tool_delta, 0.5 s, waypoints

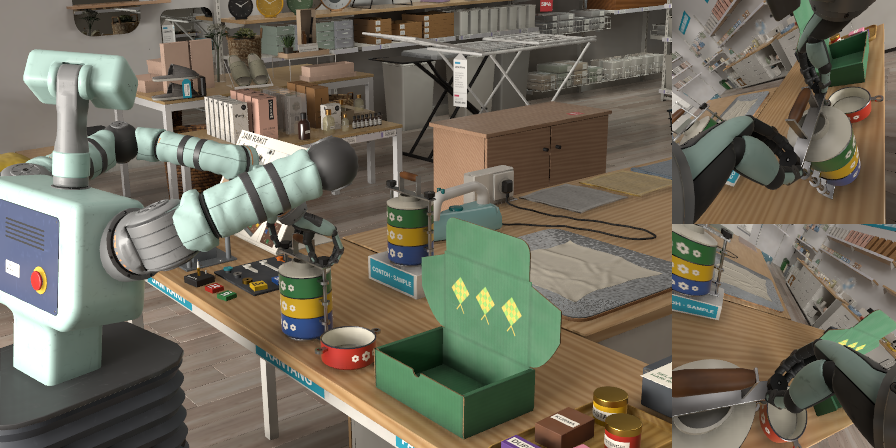R -48 625 1823, 2 98 20, 99 0 -11, 19, tips 13 24 104, 18 56 105, 4 55 105. L -132 626 1939, -1 98 -21, -100 0 4, 18, tips 14 -23 104, 18 -54 105, 4 -54 105. Base. Camera 812, -1 29 96, 100 4 0

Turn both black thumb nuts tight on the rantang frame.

R499501500499500506508t500496500i500505500m500505500 L499500500499500505508t500505500i500495500m500495500 B500500500
